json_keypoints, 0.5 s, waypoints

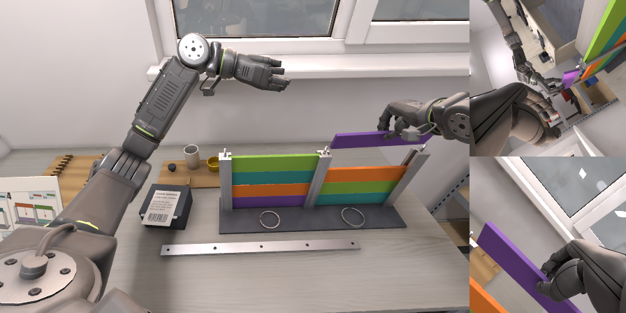R 684 -20 291, 31 12 -94, 74 59 32, 4, tips 12 27 104, 19 44 105, 5 43 105, -9 36 47, -19 35 43. L 625 234 379, 89 -36 -29, 38 93 0, 17, tips 13 -24 105, 20 -54 106, 6 -54 106, -8 -34 55, -18 -33 50. Base. Head 32 41. Camera 127 46 603, 63 40 -66, 53 -85 0
{"right": {"points": [646.2, -34.4, 404.1, 674.7, -26.8, 287.1, 692.5, -12.5, 294.9], "thumb": [12.3, 27.0, 104.3], "index": [18.7, 44.2, 105.2], "middle": [5.0, 43.2, 104.9], "ring": [-8.9, 35.6, 47.2], "little": [-18.5, 35.0, 42.9]}, "left": {"points": [519.0, 277.6, 413.7, 632.4, 251.7, 378.8, 618.3, 217.0, 378.9], "thumb": [12.6, -24.0, 104.8], "index": [19.6, -54.0, 105.7], "middle": [5.7, -54.1, 105.5], "ring": [-8.2, -33.7, 55.3], "little": [-18.1, -32.7, 50.0]}, "base": [0.0, 0.0, 0.000], "head": [0.560, 0.723]}

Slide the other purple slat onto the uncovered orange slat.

{"right": {"points": [645.5, -34.5, 397.0, 675.6, -25.8, 280.8, 690.3, -13.9, 287.2], "thumb": [12.3, 44.0, 98.3], "index": [17.4, 36.0, 101.9], "middle": [4.3, 35.4, 99.9], "ring": [-8.2, 34.9, 46.9], "little": [-18.2, 35.0, 43.0]}, "left": {"points": [521.6, 284.7, 415.6, 634.9, 259.1, 380.2, 620.9, 224.4, 380.2], "thumb": [12.7, -24.1, 104.9], "index": [19.4, -54.3, 105.2], "little": [-17.9, -32.7, 50.1]}, "base": [0.1, -0.4, 0.000]}
